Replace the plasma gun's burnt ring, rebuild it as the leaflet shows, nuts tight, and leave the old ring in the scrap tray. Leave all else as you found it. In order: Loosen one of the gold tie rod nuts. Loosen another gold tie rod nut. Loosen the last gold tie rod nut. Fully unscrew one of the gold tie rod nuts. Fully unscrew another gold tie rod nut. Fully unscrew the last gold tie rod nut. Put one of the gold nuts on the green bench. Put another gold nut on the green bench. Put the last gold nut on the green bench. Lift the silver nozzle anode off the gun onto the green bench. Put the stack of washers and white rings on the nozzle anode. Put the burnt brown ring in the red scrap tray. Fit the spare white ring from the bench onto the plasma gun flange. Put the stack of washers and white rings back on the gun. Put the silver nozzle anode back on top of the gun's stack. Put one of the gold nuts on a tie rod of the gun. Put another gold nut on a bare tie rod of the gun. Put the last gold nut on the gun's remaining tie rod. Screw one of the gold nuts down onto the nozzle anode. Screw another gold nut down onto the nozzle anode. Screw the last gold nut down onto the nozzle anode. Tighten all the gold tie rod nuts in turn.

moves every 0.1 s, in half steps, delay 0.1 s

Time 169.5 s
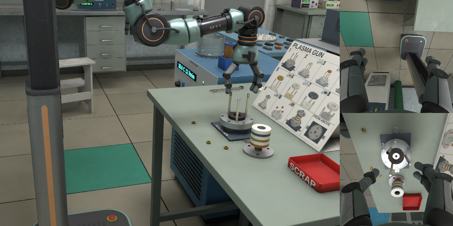C522 R564600559500600500594500533077t500453645i512547647m488546647e488551536 L462583681500600500531500405126t500575645i512426647m488426647e386545684

hold
hold
R498518499
R498540499
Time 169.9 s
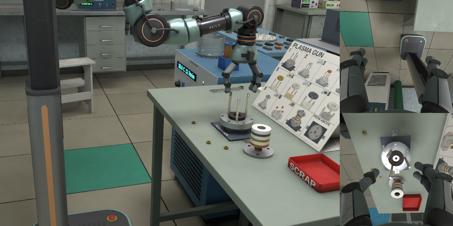C522 R564600560500600500594500533077t500453645i512547647m488546647e488552537 L462583680500600500531500405126t500575645i512426647m488426647e385545684

R496562498
R498574499
R496572498
R499554497
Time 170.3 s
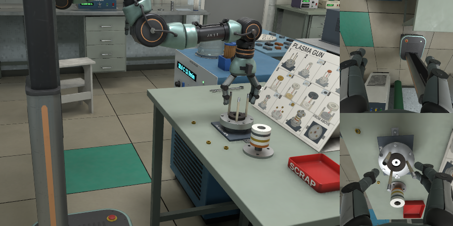C522 R564615560499600500594500533077t500453645i512547647m488546647e488552539 L462583680500600500531500405126t500575645i512426647m488426647e385545684

R498538499
R498524499
R498512499
R498502499
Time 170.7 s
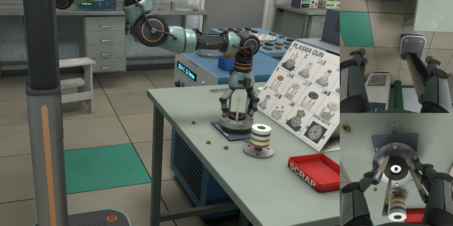C522 R564623560500600500594500533077t500453645i512547647m488546647e488552539 L462583680500600500531500405126t500575645i512426647m488426647e385545684

hold
hold
Rt500504500i500496500m500496500
Rt500505500i500495500m500495500
Rt500505500
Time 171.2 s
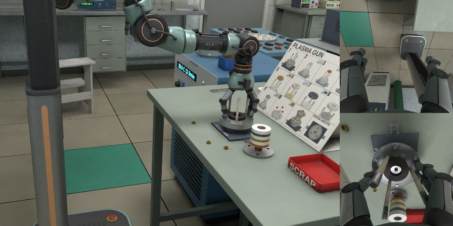C522 R564623560500600500594500533074t500454645i512546647m488545647e488552539 L462583680500600500531500405126t500575645i512426647m488426647e385545684

Rt500505500i500495500m500495500
Rt500505500i500495500m500495500
Rt500505500i500495500m500495500
Rt500505500i500495500m500495500
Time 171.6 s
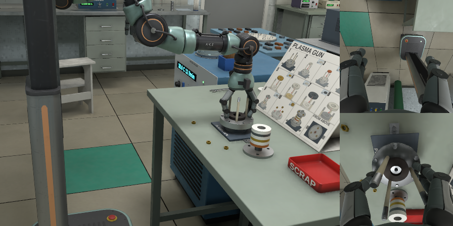C522 R564623560500600500594500533062t500461646i512540647m488539647e488552539 L462583680500600500531500405126t500575645i512426647m488426647e385545684

Rt500505500i500495500m500495500
Rt500505500i500495500m500495500
Rt500499500i500495500m500495500
Rt500499500i500495500m500495500
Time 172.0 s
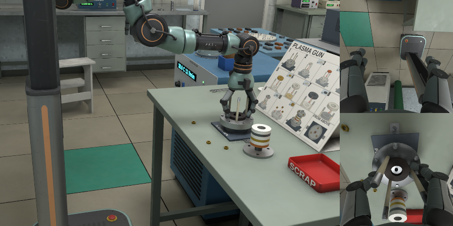C522 R564623560500600500594500533055t500464646i512536647m488536647e488552539 L462583680500600500531500405126t500575645i512426647m488426647e385545684

Ri500495500m500495500
Ri500495500m500501500
Ri500495500m500501500
Rt500505499i500497499m500496499
Rt500514497i500491498m500489498
Rt500522494i500484496m500483496
Rt500523494i500483496m500483496
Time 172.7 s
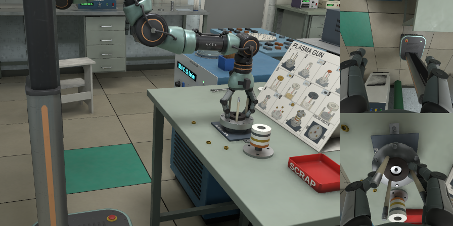C522 R564623560500600500594500533052t500464645i512533646m488532646e488552539 L462583680500600500531500405126t500575645i512426647m488426647e385545684

Rt500523494i500482496m500482496
hold
R498498499i500481496
R498492499
R498484499
R498474499
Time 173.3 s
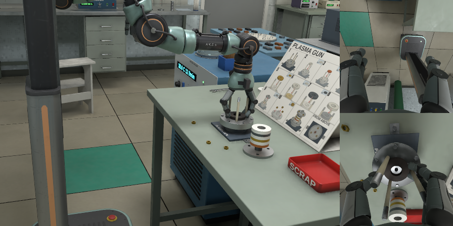C522 R564622560500600500594500533050t500465645i512532646m488532646e488552539 L462583680500600500531500405126t500575645i512426647m488426647e385545684

R498464499
R501452498
R499444497
R498438499
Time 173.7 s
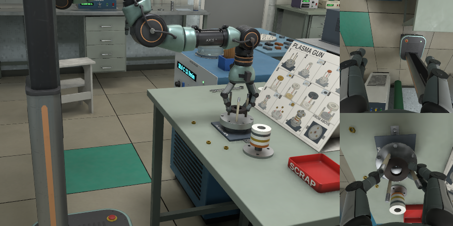C522 R564614560500600500594500533050t500465645i512532646m488532646e487552538 L462583680500600500531500405126t500575645i512426647m488426647e385545684

R498442499
R499448497
R499458497
R498474499
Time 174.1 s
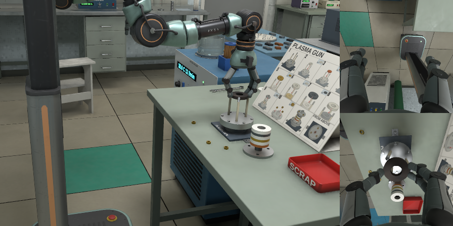C522 R564602560500600500594500533050t500465645i512532646m488532646e488552537 L462583680500600500531500405126t500575645i512426647m488426647e385545684

hold
hold
hold
R499498482500488500500
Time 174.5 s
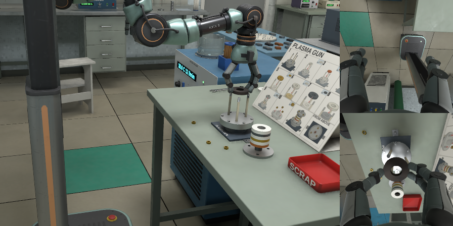C522 R564600560500600500594500533050t500465645i512532646m488532646e488552537 L462583680500600500531500405126t500575645i512426647m488426647e386545684

R499498458500472500500
R499498423500446500500
R499500394500426500500
R498500378500414500500
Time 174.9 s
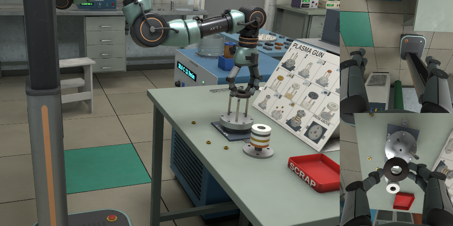C522 R564600546500600500576500565050t500465645i512532646m488532646e488550524 L462583681500600500531500405126t500575645i512426647m488426647e385545684

R498498372502410501500
R498498372502408501500
R498498377501410498500
R497498380501412498500
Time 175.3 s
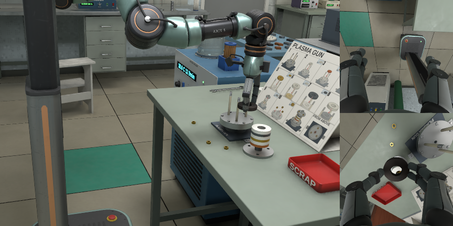C522 R564600518500600501519499598050t500465645i512532646m488532646e486542501 L462583680500600500531500405126t500575645i512426647m488426647e385545684

R498496387498416499500
R499498414498436499500
R498498446500460500500
R497498477500482500500
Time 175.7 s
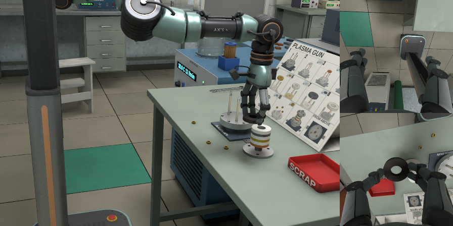C522 R564600499500600501471499596050t500465645i512532646m488532646e486534490 L462583680500600500531500405126t500575645i512426647m488426647e386545684

R498496495498494499500
R497498501
hold
hold
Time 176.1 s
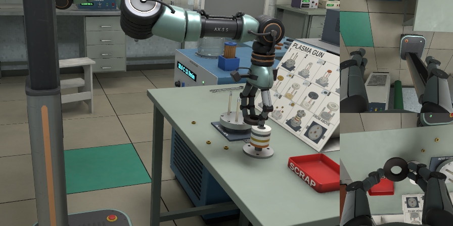C522 R564600498500600500469500595050t500465645i512532646m488532646e486534489 L462583680500600500531500405126t500575645i512426647m488426647e386545684

B507496500
B518490500
B530482500
R512506499 B540477501
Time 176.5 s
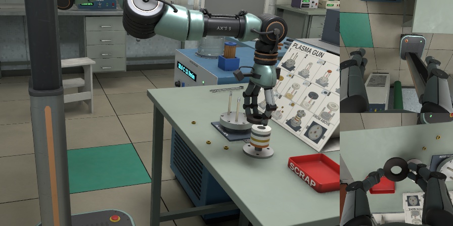C522 R570599497501600500469500595050t500465645i512532646m488532646e493534488 L468583679501600500531499405126t500575645i512426647m488426647e394545683

B548473501
B551470500
B551470500
B547472501
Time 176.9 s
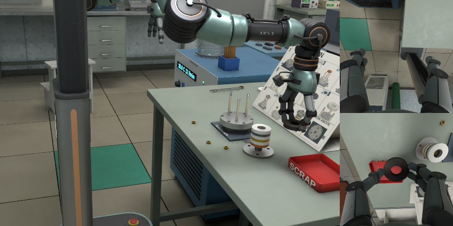C522 R597601492500600500469500595050t500465645i512532646m488532646e518534483 L495583673499600500531500405126t500575645i512426647m488426647e418545677

B540477501
B531482500
B520489500
hold
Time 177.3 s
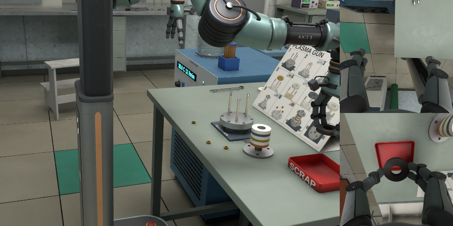C522 R613601488499600500469500595050t500465645i512532646m488532646e534533479 L511583670499600500531500405126t500575645i512426647m488426647e433544674

hold
hold
hold
hold
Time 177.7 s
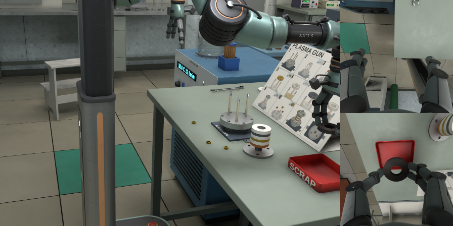C522 R612600489500600500469500595050t500465645i512532646m488532646e534534479 L509583670500600500531500405126t500575645i512426647m488426647e433544674

hold
hold
hold
hold
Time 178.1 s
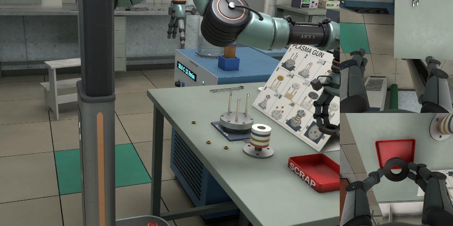C522 R613601489500600500469500595050t500465645i512532646m488532646e534534479 L511583670499600500532500405126t500575645i512426647m488426647e434545674

hold
R495512498
R495534496
R495562496
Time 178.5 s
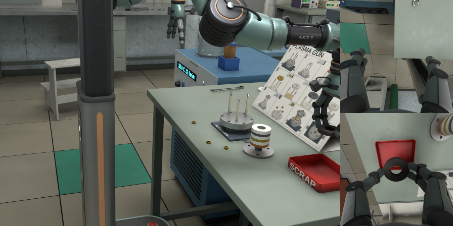C522 R612603488500600500469500595050t500465645i512532646m488532646e534534480 L510583670500600500531500405126t500575645i512426647m488426647e434545674

R496578498
R497570501
R496550500
R496524500
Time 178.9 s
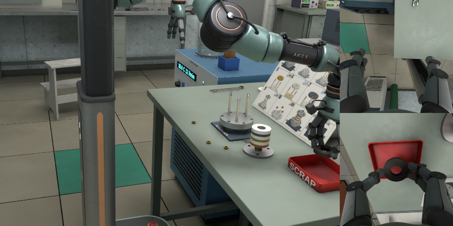C522 R612619488499600500469500595050t500465645i512532646m488532646e535540488 L511583670500600500531500405126t500575645i512426647m488426647e434545674

R497506501
hold
hold
hold
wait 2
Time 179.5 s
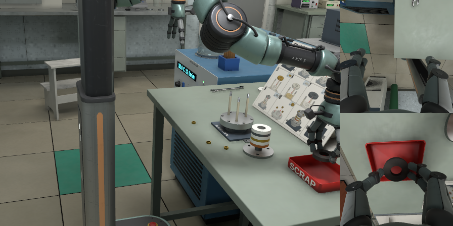C522 R612620488500600500469500595050t500465645i512532646m488532646e535540488 L510583670500600500531500405126t500575645i512426647m488426647e434545674

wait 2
R498512499
R498530499
R498544499
R500548500
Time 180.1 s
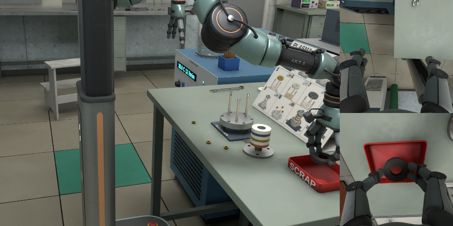C522 R612623488500600500469500595050t500465645i512532646m488532646e536541490 L510583670500600500531500405126t500575645i512426647m488426647e434545674

R499542502
R499528502
R498516499
R496510498
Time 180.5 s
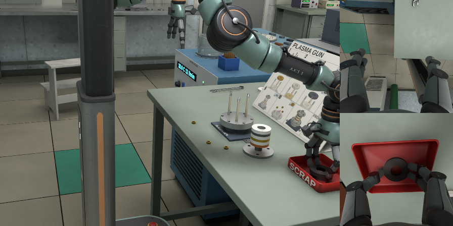C522 R612633488500600500469500595050t500465645i512532646m488532646e540542496 L510583670500600500531500405126t500575645i512426647m488426647e434545674

R496506500
R497500501
hold
hold
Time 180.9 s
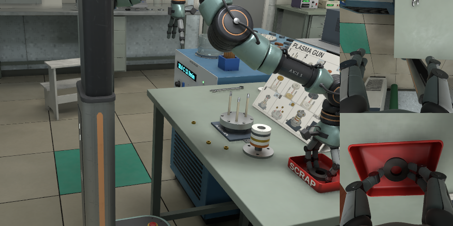C522 R612634488500600500469500595050t500465645i512532646m488532646e541542496 L510583670500600500531500405126t500575645i512426647m488426647e434545674

Rt500511498i500490498m500491498
Rt500501500i500500501m500499500
Rt500499500i500502500m500502500
Rt500498500i500503500m500503500
Rt500497500i500504500m500504500
Rt500492500i500509500m500509500
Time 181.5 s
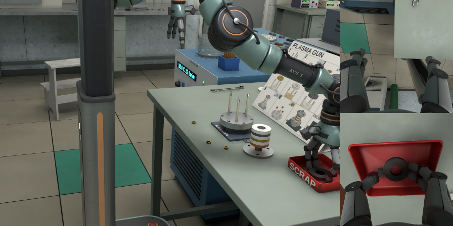C522 R612634488500600500469500595055t500462645i512534647m488534646e541542496 L510583670500600500531500405126t500575645i512426647m488426647e434545674

Rt500489500i500514500m500512500
Rt500492500i500515499
Rt500496500i500513499
Ri500505499m500502500
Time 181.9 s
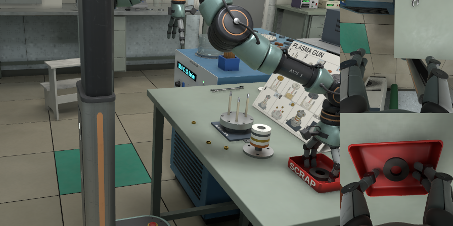C522 R612634488500600500469500595078t500453645i512549646m488546646e541542497 L510583670500600500531500405126t500575645i512426647m488426647e434545674

Ri500498500
hold
R498486499i500496501
R500466500
R500436500
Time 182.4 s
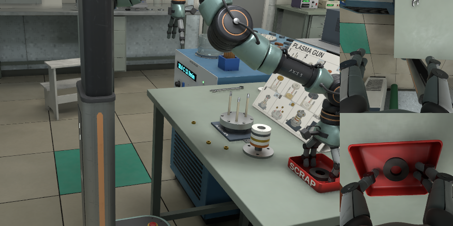C522 R612633488500600500469500595077t500453645i512547646m488546646e539542495 L510583670500600500531500405126t500575645i512426647m488426647e434545674

R498402499
R496384500
R495384502502502501500
R491402509502510501500
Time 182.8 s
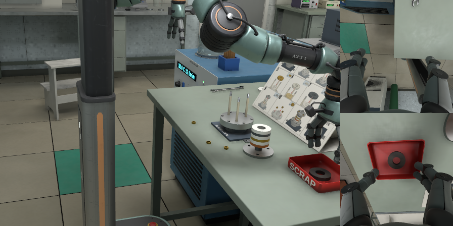C522 R612612488500600500469500595077t500453645i512547647m488546646e534537482 L510583670500600500531500405126t500575645i512426647m488426647e434545674

R486426522502520501500
R476450538499532502500
R466470555500548500500
R454486572502564501500
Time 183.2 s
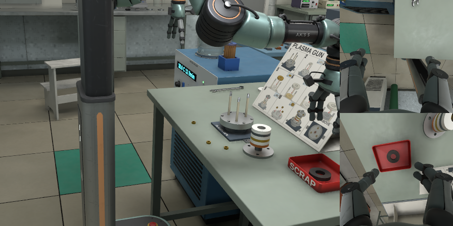C522 R609598494500600499487501599077t500453645i512547647m488546646e530534477 L510583670499600500531500405126t500575645i512426647m488426647e434545674

R444494584502576501500
R439498591500582500500
R435498600500590500500
R436498603502592501500
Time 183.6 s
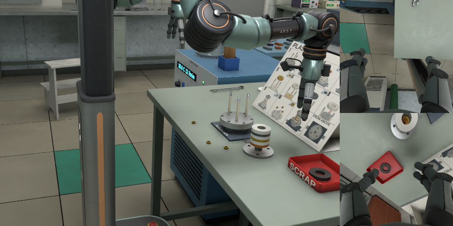C522 R597597512500600499543500590077t500453645i512547647m488546646e522542484 L510583670500600500531500405126t500575645i512426647m488426647e434545674

R437498601502592501500
R441498592500586500500
R454498567500564500500
R470498541500540500500
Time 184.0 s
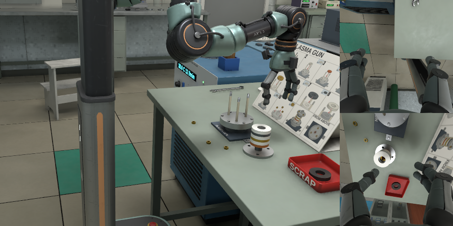C522 R584597533500600500589500545077t500453645i512547647m488546646e512553501 L510583671500600500531500405126t500575645i512426647m488426647e434545674

R485500519502520501500
R496500505
hold
hold
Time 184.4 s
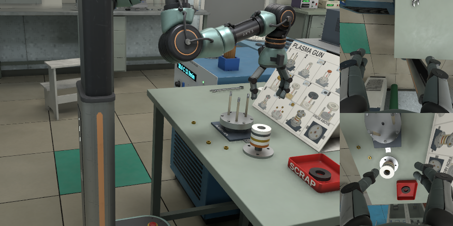C522 R581597537500600500594500533077t500453645i512547647m488546646e511555504 L510583670500600500531500405126t500575645i512426647m488426647e434545674

hold
B500499505
B500498512
B500497521
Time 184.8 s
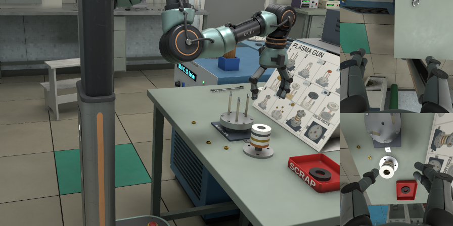C522 R582597538500600500594500534077t500453645i512547647m488546646e512555505 L509583671500600500532500405126t500575645i512426647m488426647e432545673

B500497528
B500496536
B500494543
B501493552
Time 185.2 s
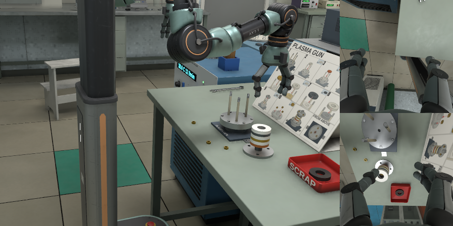C522 R586597547500600501590500543077t500453645i512547647m488546646e521555508 L501583673500600500541500409126t500575645i512426647m488426647e423545667

B501493557
B501492563
B500491567
B500491571
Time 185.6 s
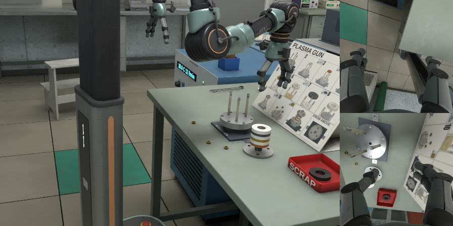C522 R591597566500600500581500558077t500453645i512547647m488546646e535555516 L486583674500600500557500418126t500575645i512426647m488426647e409545654

B501490576
B501490579
B501490581
B501490582
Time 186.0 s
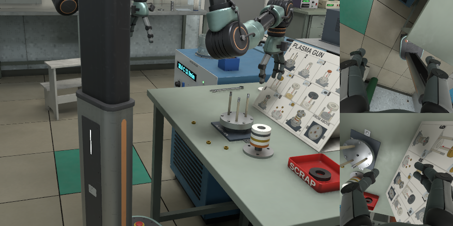C522 R593597591500600500565500576077t500453645i512547647m488546646e550555530 L465583672500600500574500433126t500575645i512426647m488426647e395545634

B501489583
B500489581
B500489581
B501490578
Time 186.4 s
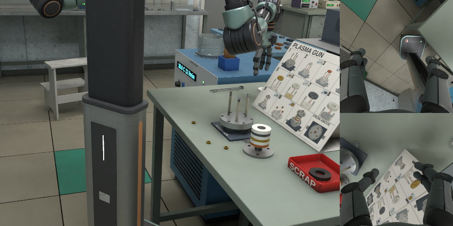C522 R588597617500600500544500590077t500453645i512547647m488546646e561555547 L445583664500600499589500454126t500575645i512426647m488426647e386545610

L499498498 B501490577
B501491571
B501492567
B500492563
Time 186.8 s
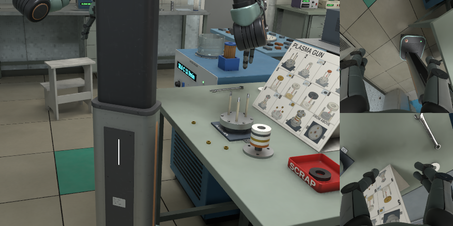C522 R579597640500600500523500597077t500453645i512547647m488546646e568555565 L428583653500600500597500475126t500575645i512426647m488426647e383545588

B500492559
B500493551
R500498496500500500500 B501494545
B500496536
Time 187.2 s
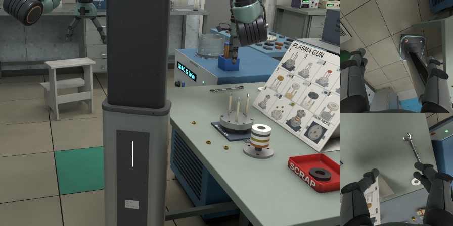C522 R568597655500600500506500600077t500453645i512547647m488546646e570555578 L417583642500600500600500492126t500575645i512426647m488426647e384545571

B500497529
B500497521
R500498498 B500498514
hold
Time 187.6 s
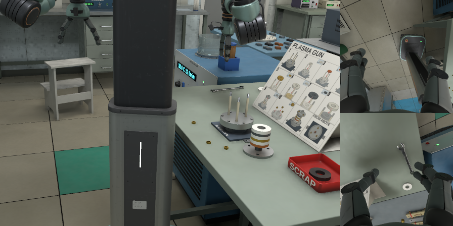C522 R562597661500600500498500600077t500453645i512547647m488546646e571555584 L413583636500600500600500500126t500575645i512426647m488426647e385545564

hold
hold
hold
R516502504
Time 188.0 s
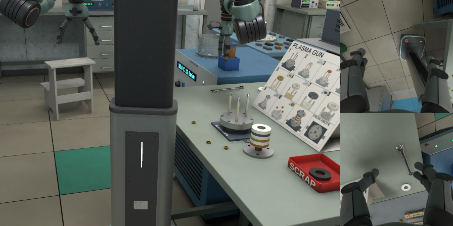C522 R562597661500600500498500600077t500453645i512547647m488546646e571555584 L413583636500600500600500500126t500575645i512426647m488426647e385545564

R535506510
R564510519
R590516526
R602518529
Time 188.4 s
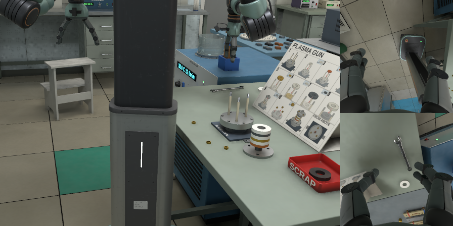C522 R575599666500600500498500600077t500453645i512547647m488546646e583549587 L413583636500600500600500500126t500575645i512426647m488426647e385545564

R605518531
R602518529
R598518528
R582522523
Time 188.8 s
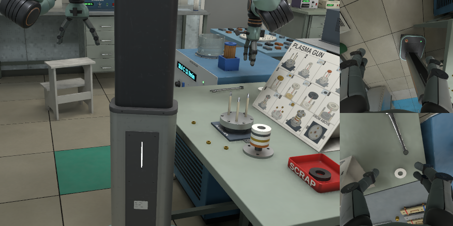C522 R595603672499600499498501600077t500453645i512547647m488546646e592543592 L413583636500600500600500500126t500575645i512426647m488426647e385545564

R566530519
R553542514
R537552510
R521562506
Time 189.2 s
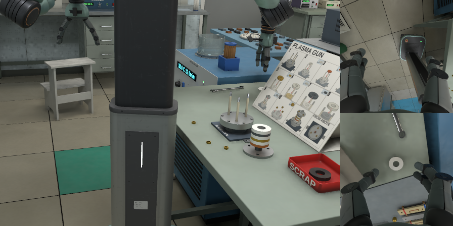C522 R609613676499600500498500600077t500453645i512547647m488546646e593541600 L413583636500600500600500500126t500575645i512426647m488426647e385545564

R512568503
R504558498
R500542498
R498520498
